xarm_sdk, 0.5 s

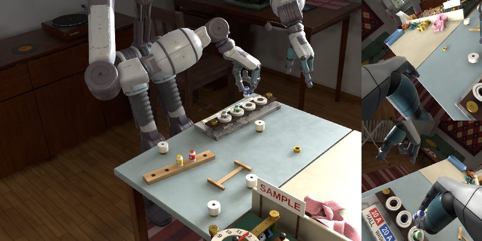R 550 4 922, 0 0 -100, 94 34 0, 8, tips 21 37 153, 24 75 155, 9 56 79. L 642 212 922, 0 0 -100, -94 34 0, 84, tips 22 13 152, 22 -129 153, 9 -54 93. Base. Camera 1503 -1176 1673, -65 57 -51, 68 73 -6
right.set_servo_cartesian([550.2, 3.6, 922.2, 180.0, 0.2, 109.7])
right.set_gripper_position(54)
right.move_thumb(21.2, 37.4, 153.2)
right.move_index(23.8, 74.6, 155.0)
right.move_middle(8.6, 56.1, 78.5)
left.set_servo_cartesian([641.9, 212.1, 921.5, 179.8, 0.0, -110.1])
left.set_gripper_position(603)
left.move_thumb(21.8, 13.4, 151.7)
left.move_index(22.0, -128.6, 153.2)
left.move_middle(8.8, -54.1, 93.2)
base.move(0.0, 0.0, 0.0)

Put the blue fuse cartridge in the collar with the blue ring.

right.set_servo_cartesian([545.6, 24.0, 891.5, 180.0, 0.2, 109.7])
right.set_gripper_position(0)
right.move_thumb(22.3, 46.6, 150.9)
right.move_index(25.8, 64.6, 152.0)
right.move_middle(8.6, 56.1, 78.4)
left.set_servo_cartesian([641.8, 212.0, 921.7, 179.9, 0.0, -110.2])
left.set_gripper_position(605)
left.move_thumb(21.8, 13.6, 151.6)
left.move_index(22.1, -129.8, 153.0)
left.move_middle(8.9, -54.1, 93.3)
base.move(0.0, 0.1, 0.0)
